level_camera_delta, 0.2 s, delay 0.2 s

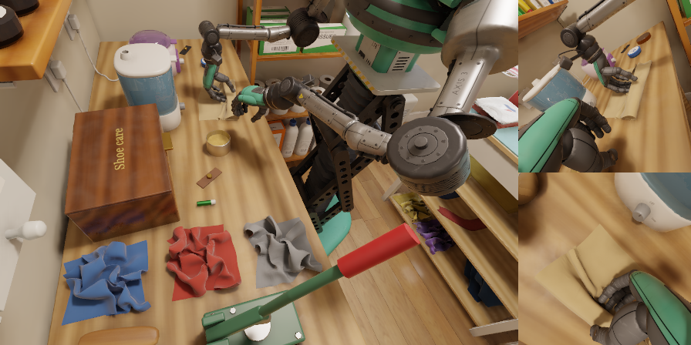R -64 581 834, 64 74 20, -71 67 -21, 33, tips 15 22 125, 21 71 126, 3 69 127, -12 71 121, -29 71 111. L 19 513 641, -18 97 16, 72 24 -65, 24, tips 15 -27 125, 21 -67 126, 4 -67 125, -13 -67 122, -27 -69 109. Base. Camera 614, 7 78 63, 100 -10 0

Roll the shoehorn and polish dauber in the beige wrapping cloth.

R505498501500500500512t500495499i500505499m501509498r500505500l501508499 L500500500500500500499t500500500i501500499m500500500r500500500l500500500 B500500500
